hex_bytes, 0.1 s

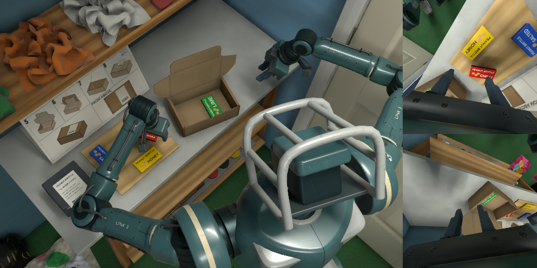R 230 1201 872, -46 88 11, -23 0 -97, 34. L -114 1248 667, 6 98 17, -95 0 33, 70. Base. Camera 1360, 3 88 47, 100 -3 0

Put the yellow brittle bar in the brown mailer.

800800800800800800B138CC7FB8118488039B35E1800800800
